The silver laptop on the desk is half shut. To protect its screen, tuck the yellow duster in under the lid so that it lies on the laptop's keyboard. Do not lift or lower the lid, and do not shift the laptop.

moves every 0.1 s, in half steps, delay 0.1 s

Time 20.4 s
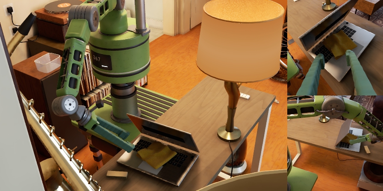C533 R464740534566573519528499404077e426625597

R442478496
R466488496
R487496499501498501500
hold
hold
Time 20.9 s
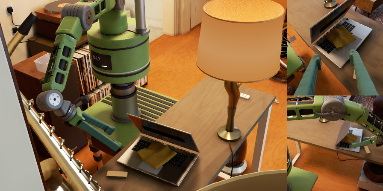C533 R455737533564574519529500404090e422626597

R500500500
hold
hold
hold
hold
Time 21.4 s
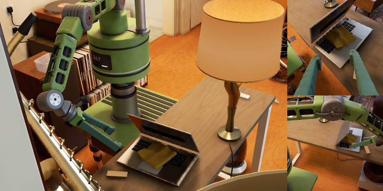C533 R455737533564574519529500404090e422626597

hold
hold
hold
hold
hold
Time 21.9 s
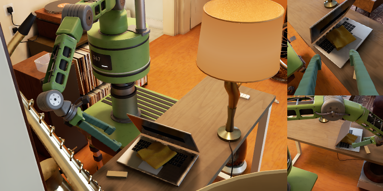C533 R455737533564574519529500404090e422626597

done
